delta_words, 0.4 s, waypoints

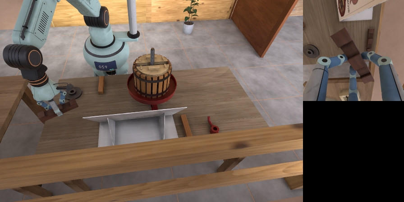R -386 561 431, 0 100 -1, -43 -1 -90, 33, tips 0 -22 146, 26 15 147, -19 9 145. Base. Camera 809, 1 76 65, 100 -2 0

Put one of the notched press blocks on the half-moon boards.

R right 113 up 47 away 83 ccw 17 close 14t500504499i490493497m505501499
